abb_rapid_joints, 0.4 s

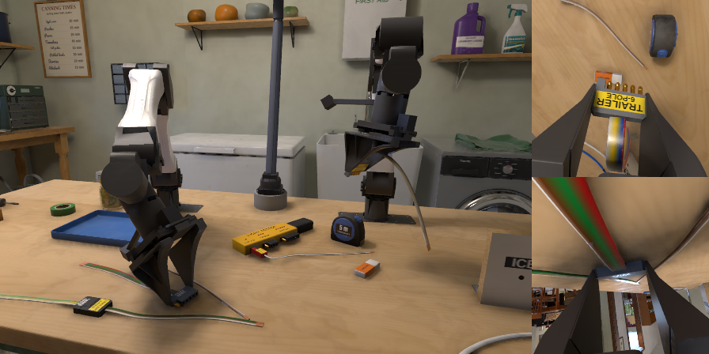R joints 18 32 94 23 59 -41, 502 -90 14, 26 62 -74, -92 38 0, 48. L joints 7 0 90 88 82 55, 298 211 194, 3 -14 -99, -74 67 -11, 48. Camera 985 130 333, -96 -14 -24, -15 99 0
T_ROB_R: MoveAbsJ [18.0,32.0,94.1,22.9,59.1,-40.9], vmax, fine, tool0;
T_ROB_R: g_MoveTo 47.6;
T_ROB_L: MoveAbsJ [7.2,-0.4,89.6,88.4,82.4,55.1], vmax, fine, tool0;
T_ROB_L: g_MoveTo 47.9;

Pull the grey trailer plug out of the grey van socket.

T_ROB_R: g_MoveTo 37.6;
T_ROB_L: MoveAbsJ [7.2,-0.6,89.6,88.4,82.4,55.0], vmax, fine, tool0;
T_ROB_L: g_MoveTo 37.8;
